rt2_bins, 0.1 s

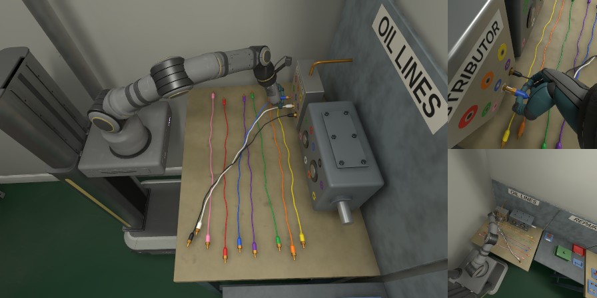R 614 156 89, 51 46 -72, -7 -82 -57, 3, tips 15 28 90, 15 49 91, 5 38 53. Base. Camera 431 -516 810, -5 54 -84, 100 -1 -7

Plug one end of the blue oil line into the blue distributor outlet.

0 130 128 128 128 128 128 253 128 128 128 128 128 128 128 128 128 128 128 128
